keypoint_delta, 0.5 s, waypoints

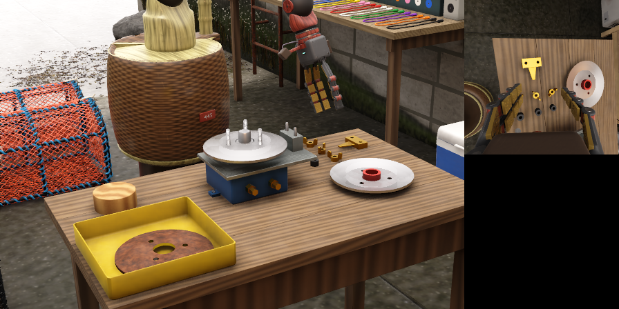R 235 598 1817, 28 93 -24, 35 -33 -88, 84. Base. Camera 727, -2 37 93, 100 4 0

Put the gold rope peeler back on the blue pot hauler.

R608553494426482559444550554 B500500500
